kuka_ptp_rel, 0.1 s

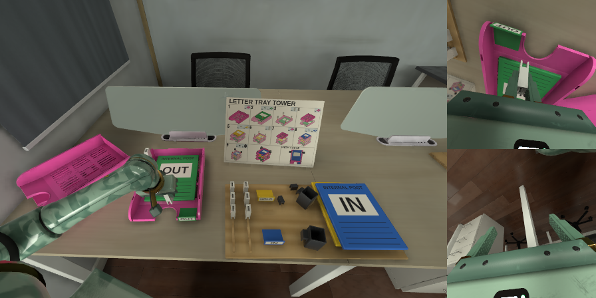R joints -45 -3 19 122 39 -59 -8, 169 -326 725, 41 0 -91, -2 100 -1, 110. L joints 5 49 -18 121 66 -100 89, 393 326 849, 30 1 -95, -39 91 -12, 15. Torso joints 363. Base. Head 20 44. Camera 134 28 1404, 68 25 -69, 34 -94 0

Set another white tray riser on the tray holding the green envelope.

L: PTP_REL {A1 -4.93, A2 2.54, A3 4.36, A4 0.17, A5 -1.36, A6 4.43, A7 -3.46}
L: GRIP(0.0)
